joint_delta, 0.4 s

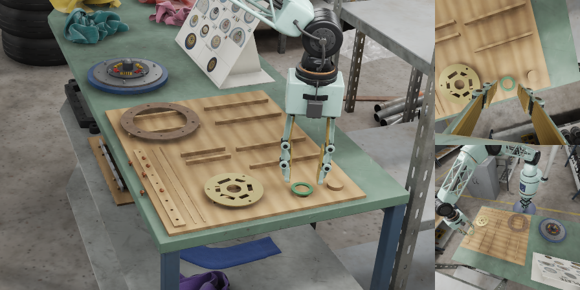R joints -15 62 57 0 61 -90, 1023 257 71, 0 0 -100, 97 25 0, 62. Torso joints 164. Base. Camera 1235 -1117 919, -26 83 -50, 95 32 4

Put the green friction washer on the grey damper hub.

R499506503500490501501
